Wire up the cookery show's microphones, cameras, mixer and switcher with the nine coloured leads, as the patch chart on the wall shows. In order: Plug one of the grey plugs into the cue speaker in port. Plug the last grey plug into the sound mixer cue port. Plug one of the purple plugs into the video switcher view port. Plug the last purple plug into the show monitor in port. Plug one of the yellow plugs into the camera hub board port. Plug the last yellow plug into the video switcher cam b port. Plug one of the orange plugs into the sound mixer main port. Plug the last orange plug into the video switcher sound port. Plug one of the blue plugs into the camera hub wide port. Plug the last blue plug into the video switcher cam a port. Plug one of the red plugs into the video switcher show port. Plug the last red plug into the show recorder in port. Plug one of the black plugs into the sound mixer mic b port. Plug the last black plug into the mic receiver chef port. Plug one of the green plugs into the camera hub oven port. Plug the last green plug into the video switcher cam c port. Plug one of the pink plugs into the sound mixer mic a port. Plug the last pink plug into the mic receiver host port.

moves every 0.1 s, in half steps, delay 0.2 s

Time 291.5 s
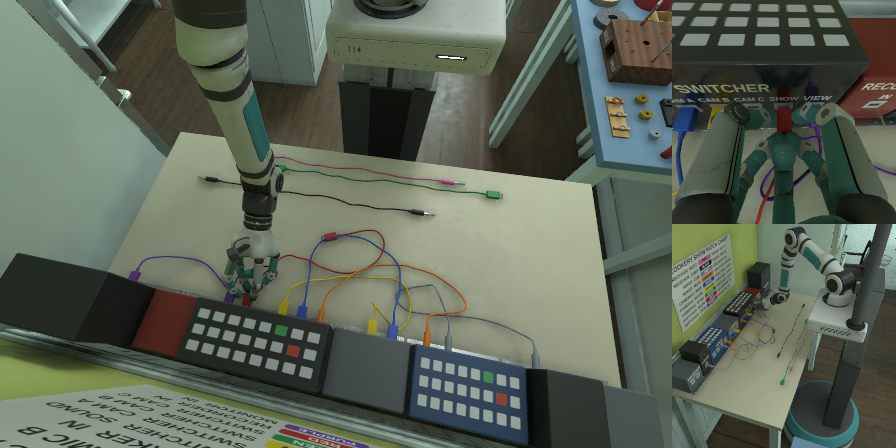C566 R440668285479561424454562563024t500472646i527491647m502511646r512483593l491503645e466530347

R495498487
R496498493
R499498498
R500498500
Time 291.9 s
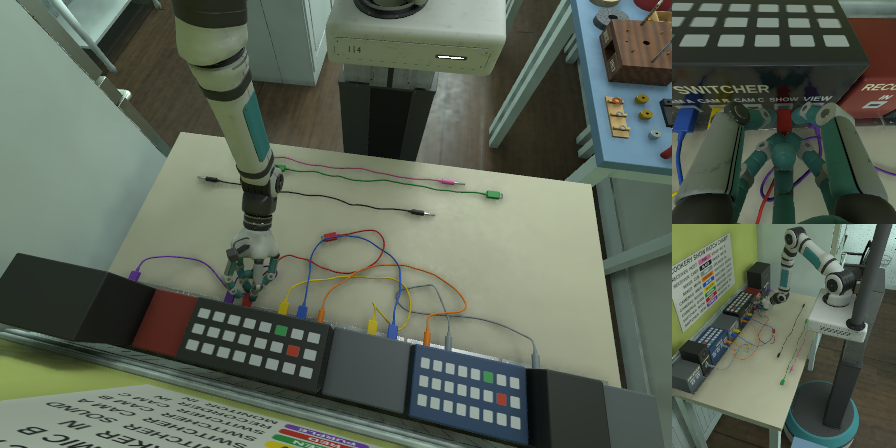C566 R440668285479561424453562563024t500472646i527491647m503511646r512483593l491502645e466530347

R498498501
hold
Rm494493495
hold
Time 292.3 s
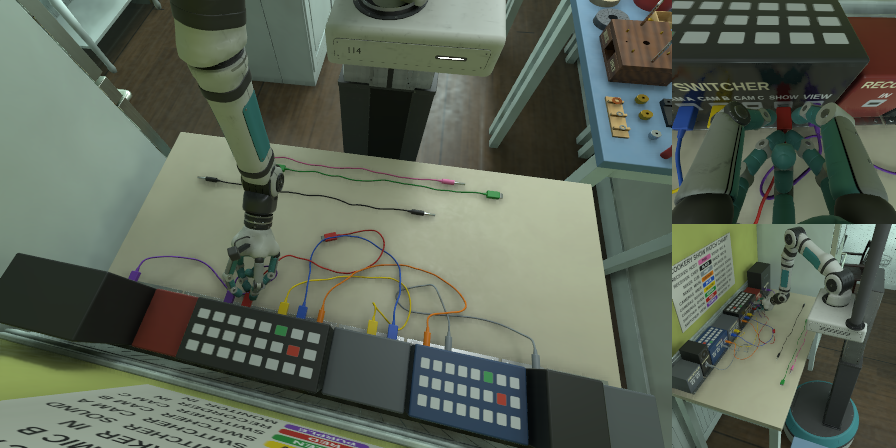C566 R440668285479561423453563562023t500472646i527491647m504508646r512483593l493499645e466530347

hold
Rm504506501l493498501
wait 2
Rm503504500l492496502
R501498502m500500499l492495503
Rm499498499l492494504
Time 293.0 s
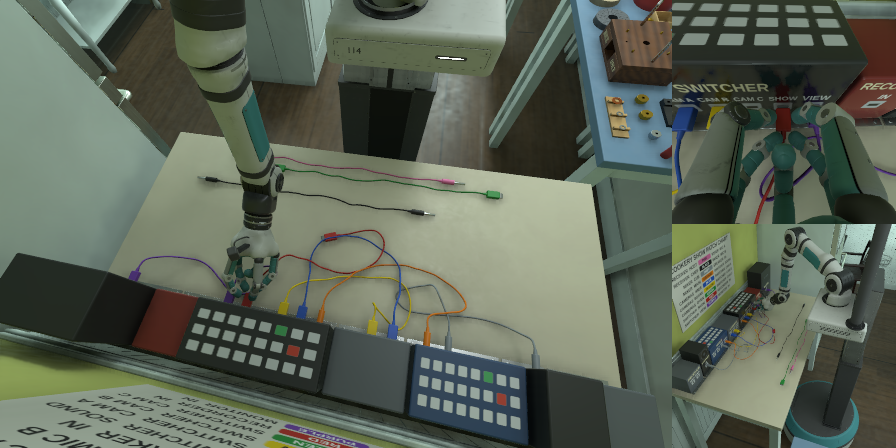C566 R440668285479560423453563562027t500472646i527491647m508513646r512483593l488499644e466530347

Rm499497500l499497503
Rm499497501l504501500
Rl507503499
Rl506502498
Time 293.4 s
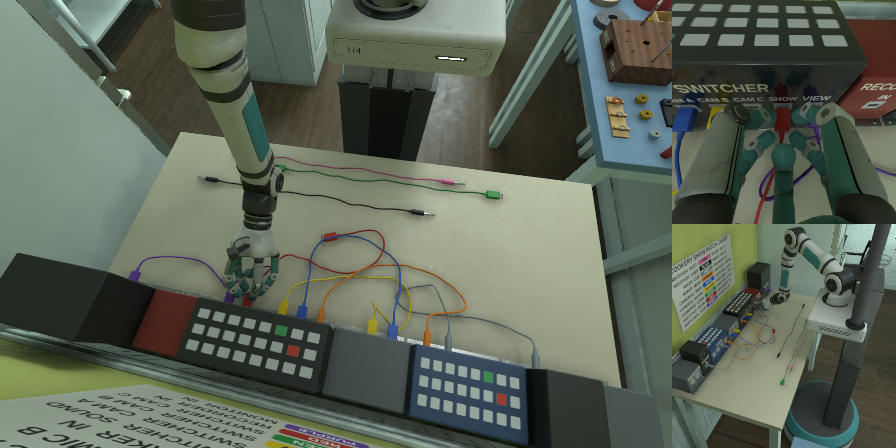C566 R440668285479560423453563562026t500472646i527491647m508512646r512483593l481494648e466530347

Rm500499500
Rl504501499
Rl504501498
Rl505501498
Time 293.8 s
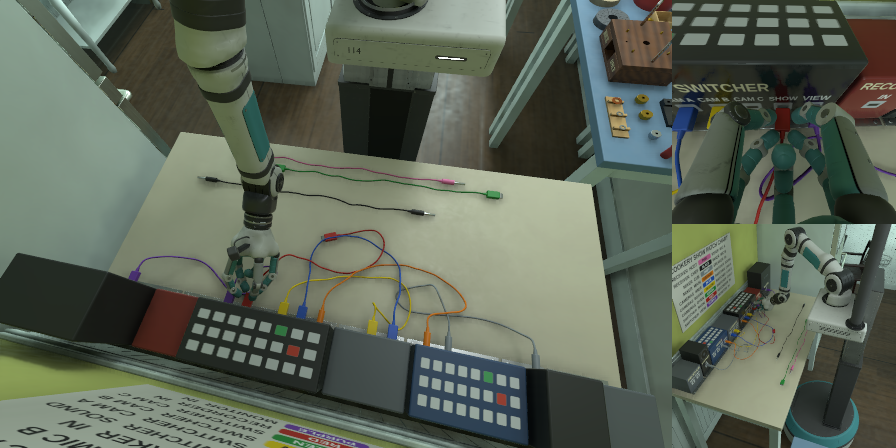C566 R440668285479560423453563562025t500472646i527491647m507511646r512483593l487496647e466530347

R501500502
R501502502497498499500l503500499
R504504503495496498500l501499500
R503504505494496497500m499499500l499499501
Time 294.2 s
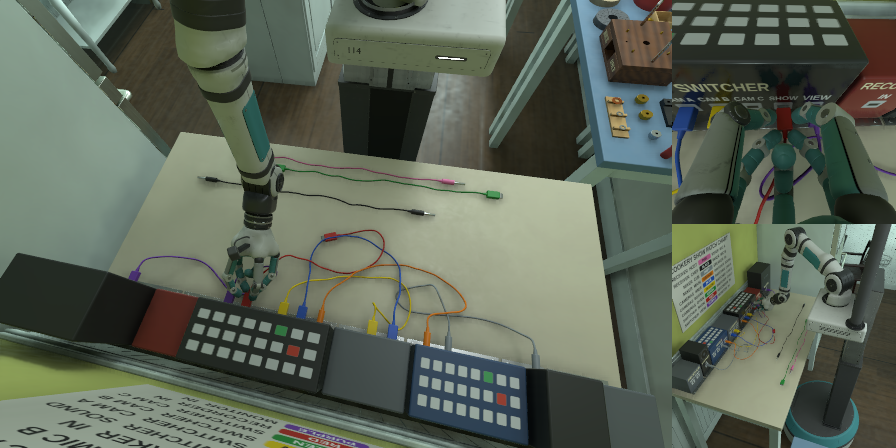C566 R440669285479560423453563562025t500472646i527491647m508510647r512483593l490497646e465531348

R502502504l497499501
R502502504497498499500l498500501
hold
hold
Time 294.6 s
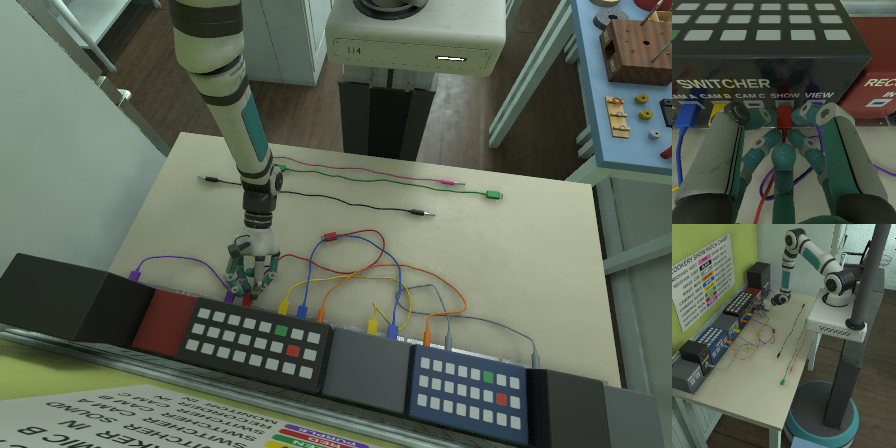C566 R440669285482558420453566559025t500472646i527491647m507510647r512483593l489496647e464533348

Rm498497500l502501500
Rm492488491l514505491
Rm492488491
Rm491489491l513505491
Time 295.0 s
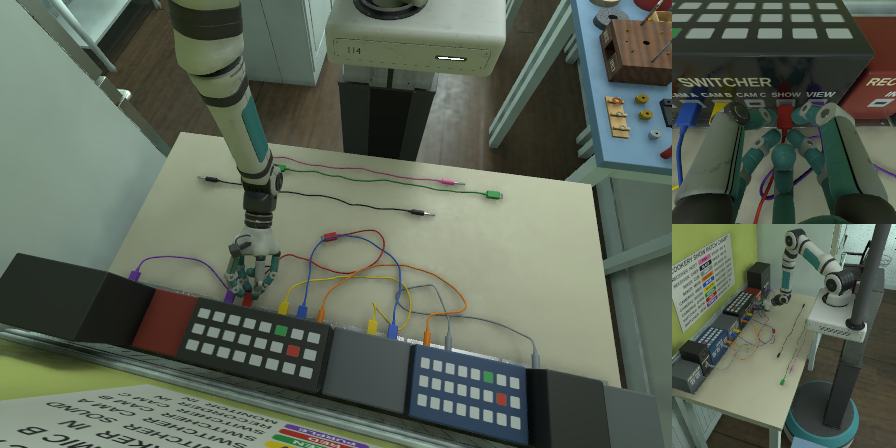C566 R441670285482557420452566558024t500472646i527491647m506509647r512483593l489496647e463533348

Rl513507491
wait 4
R499496498
R498496496
R496494493
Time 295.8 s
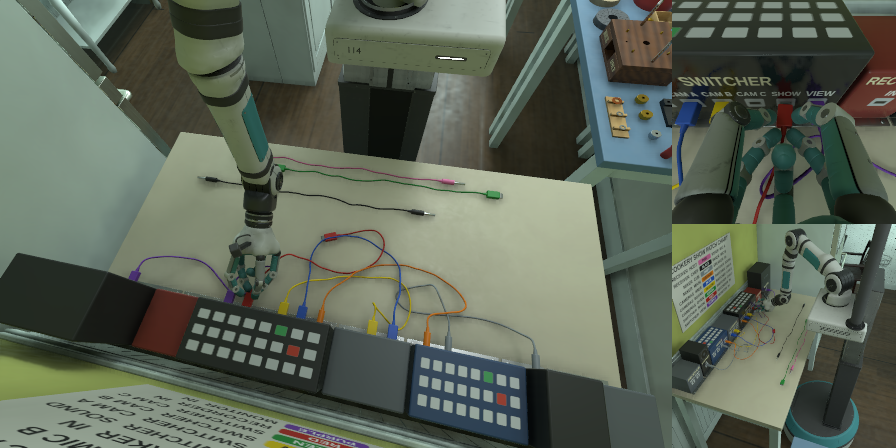C566 R441670286482558420452566558024t500472646i527491647m507508646r512483593l491495646e463533348

R493492488
R492492482
R490492478l515504491
R492494477m493486491l516502490
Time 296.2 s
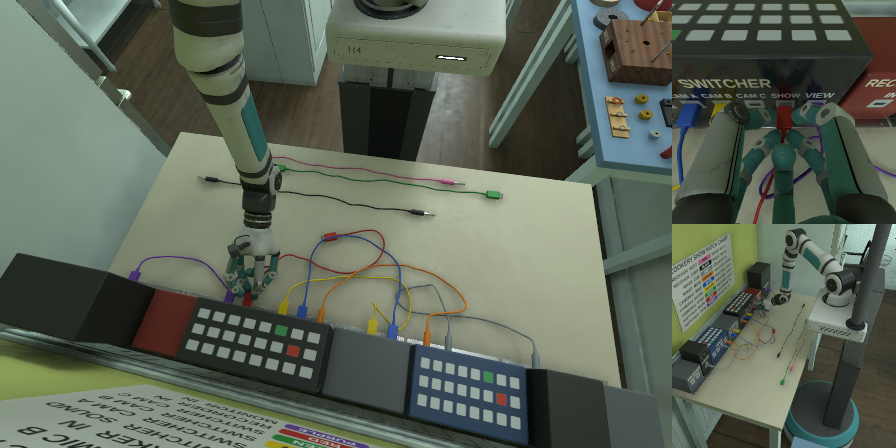C566 R440669285482558421452566559024t500472646i527491647m505510647r512483593l489499646e464533348

R493494479l517501490
R497494486m492487491l516504490
R497496490
R498498497
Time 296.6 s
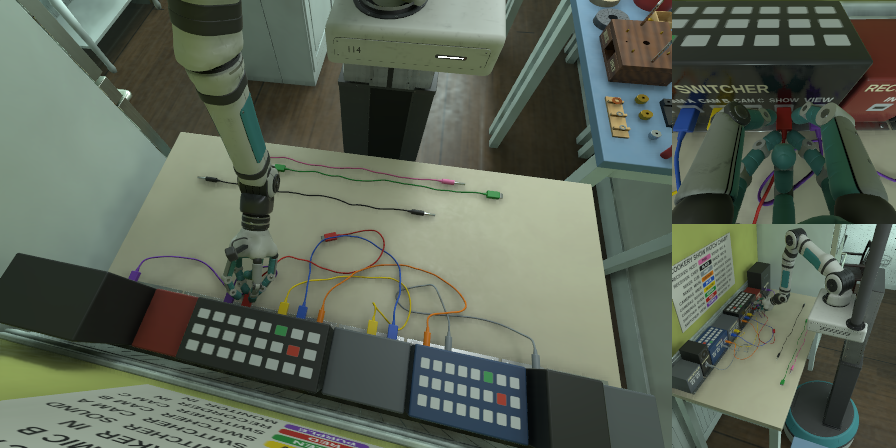C566 R440669284482558421453565559025t500472646i527491647m505511647r512483593l488499647e464532348

R499498503497500499500
R500498504
R501498506
hold
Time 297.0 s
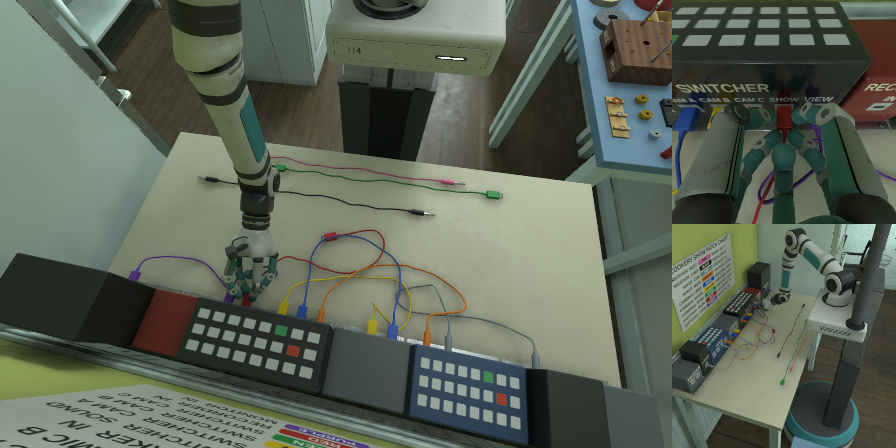C566 R440669284483558420453566558024t500472646i527491647m507509647r512483593l490497646e464533348

hold
Rl512506492
hold
Rm502502500l495499500
Rm503504500l493498501
Rm504506500
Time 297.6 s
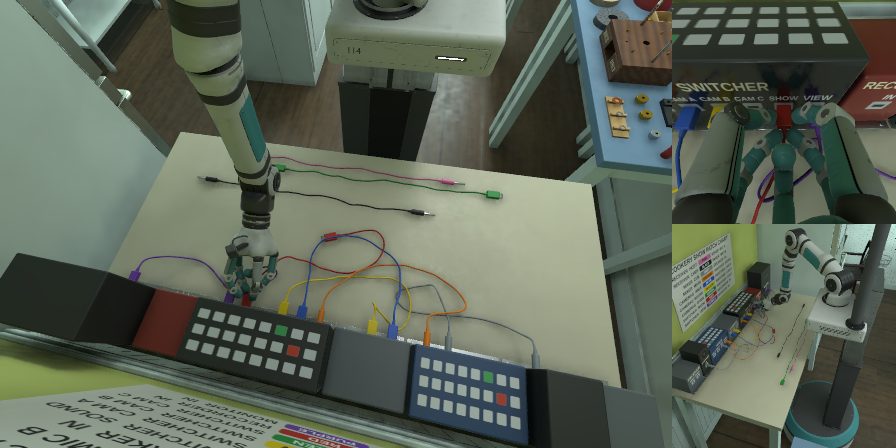C566 R440669285482558420453566558023t500472646i527491647m507508646r512483593l492497645e463533348

Rm503504501l495498500
Rm500500501l500500501
Rm498498501l502501501
Rl503501501
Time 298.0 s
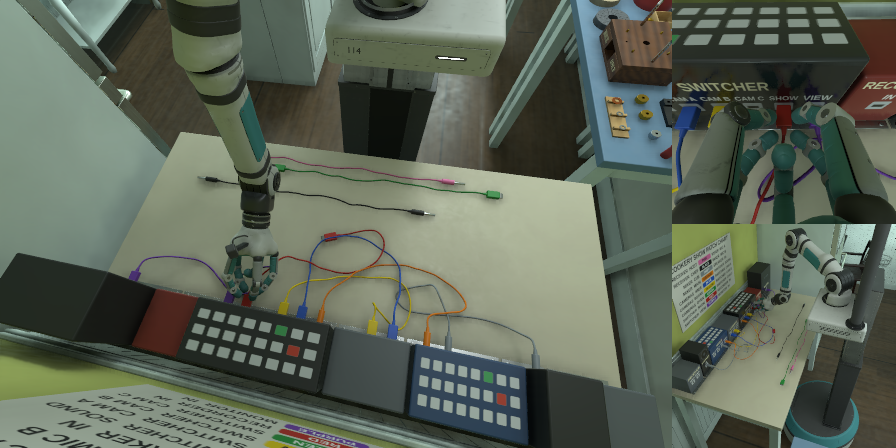C566 R440669285482558420453566558027t500472646i527491647m510512646r512483593l485495646e463533348

Rm498498500
hold
hold
R502492504
R504482507
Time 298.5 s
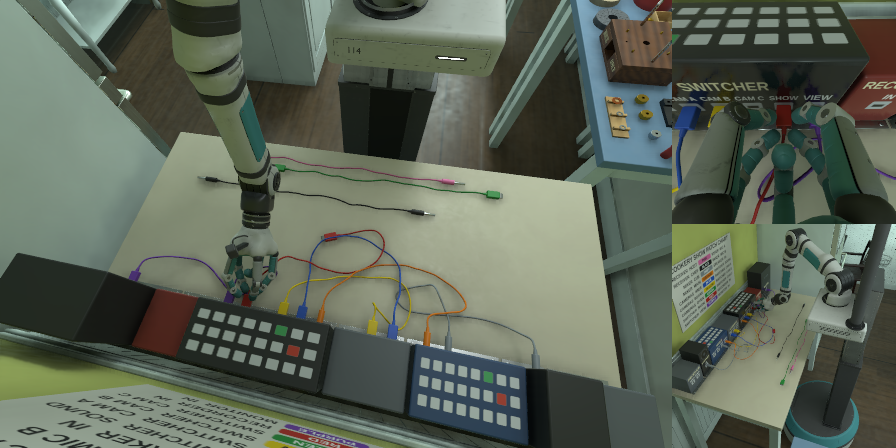C566 R440669285482558420453566558025t500472646i527491647m508510647r512483593l488496647e463533348

R511472517504500500500
R523464521509500500500
R545462528516498496500
R562464534522498495500
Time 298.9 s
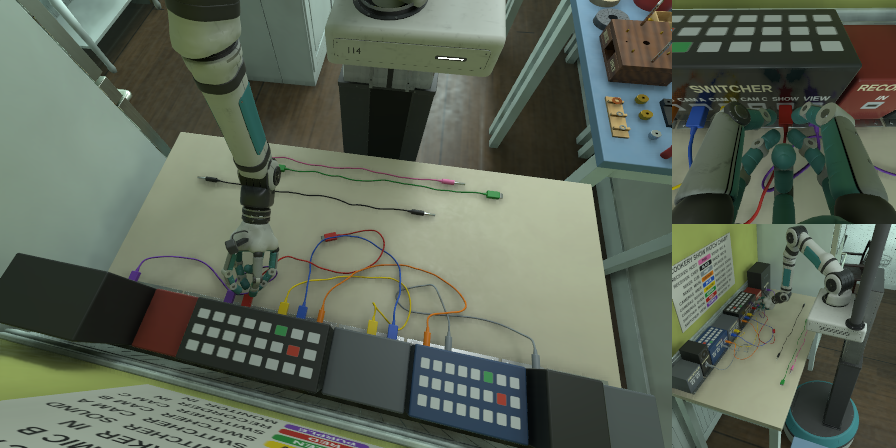C566 R442664288483560422453564560025t500472646i527491647m508510647r512483593l488496647e466526350

R576472538527498494500
R585482542529496495500
R587494546525494495500
R584504549520492496500
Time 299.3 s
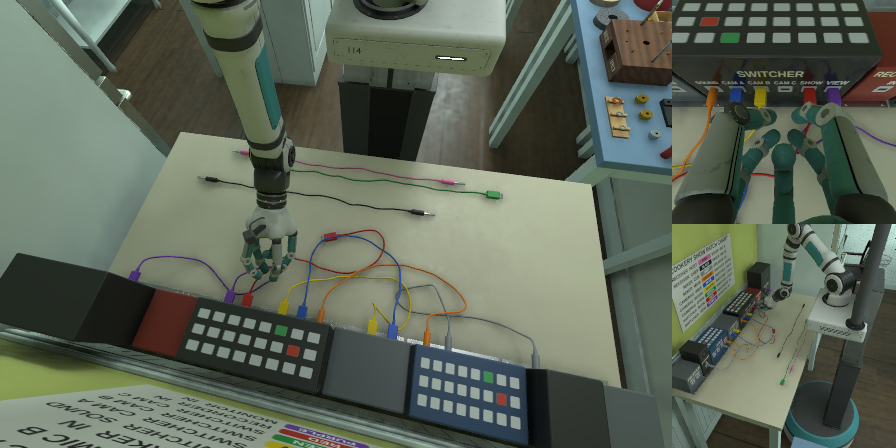C566 R460658297487576436454553571025t500472646i527491647m508510647r512483593l488496647e477512351

R584512552517492498500
R582514553515492498500
R582516553514492497500
R582516553514492497500
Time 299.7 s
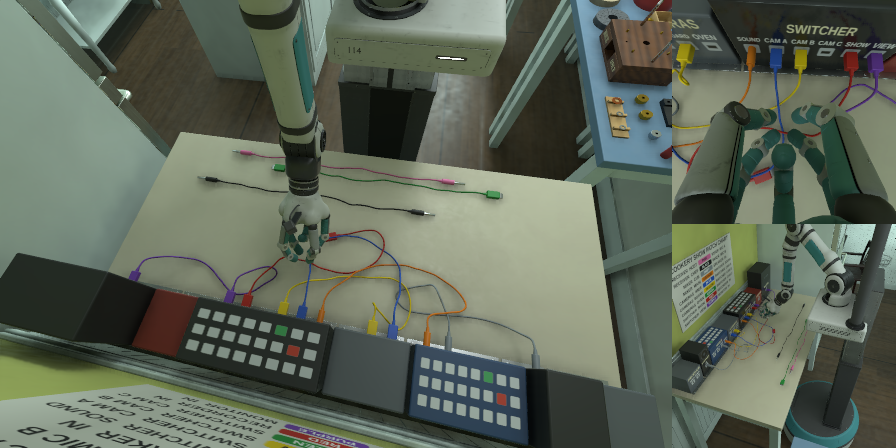C566 R476661307491583444451545574025t500472646i527491647m508510647r512483593l488496647e486508349

R580518549512492498500
R575520545512492498500
R564526538511494499500
R551528527506496499500
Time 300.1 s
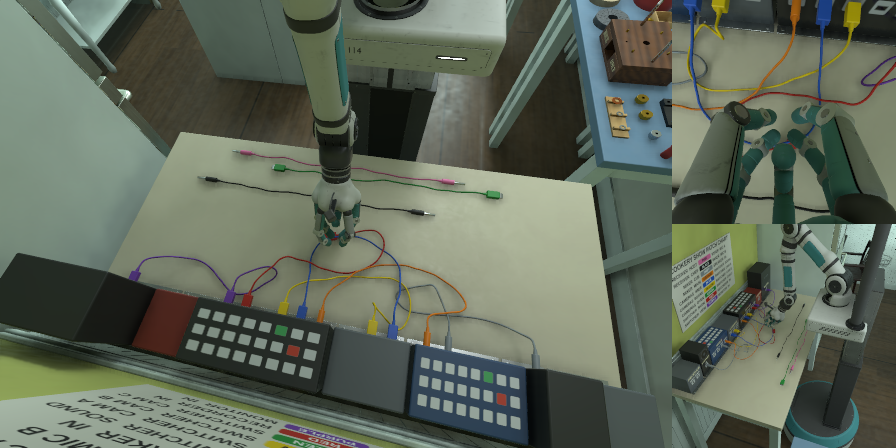C566 R493665317496588452447539576025t500472646i527491647m508510647r512483593l488496647e495509344

R533526514
R517520506
R506512503
hold
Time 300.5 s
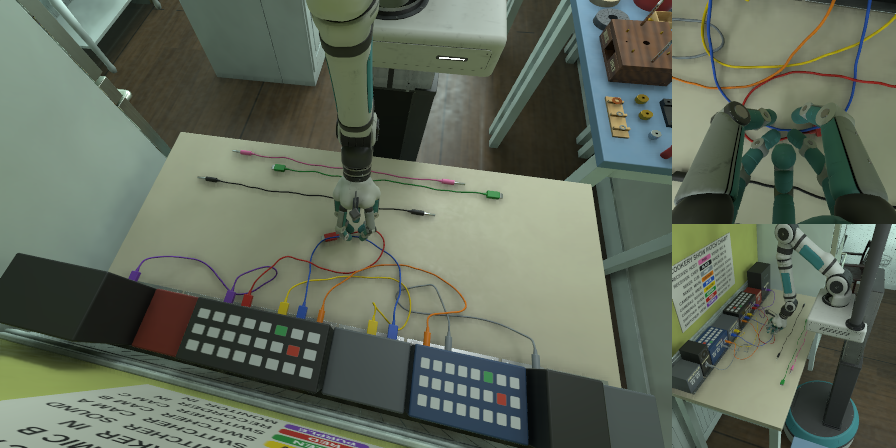C566 R502671321497589455446537576025t500472646i527491647m508510647r512483593l488496647e500514338

hold
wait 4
R496498502
hold
hold
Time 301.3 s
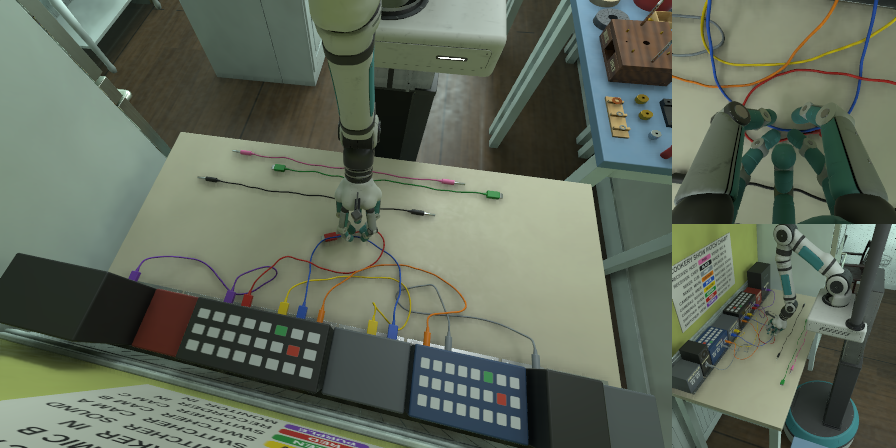C566 R502672321497589455446537576025t500472646i527491647m507510647r512483593l488496647e500515337

hold
R500506504
R503512505
R504522507
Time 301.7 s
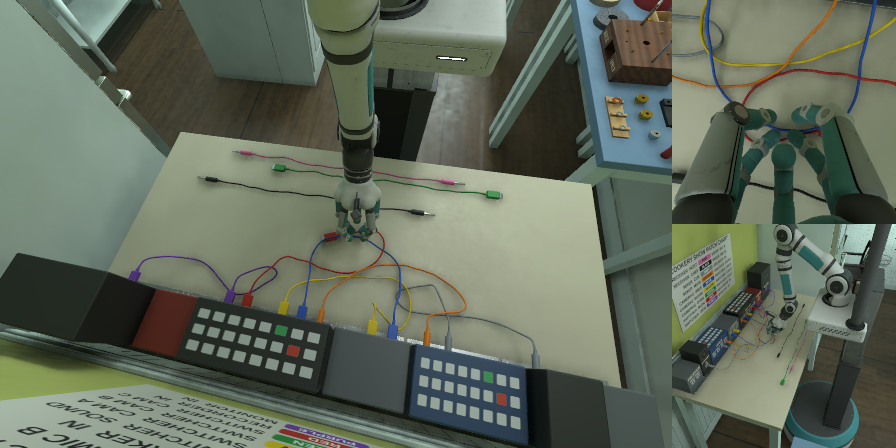C566 R502672321497589455446537576025t500472646i527491647m508510647r512483593l488496647e500515337

R505526509500498500500
R502528508
R501524506500500500500
R498516501500502500500
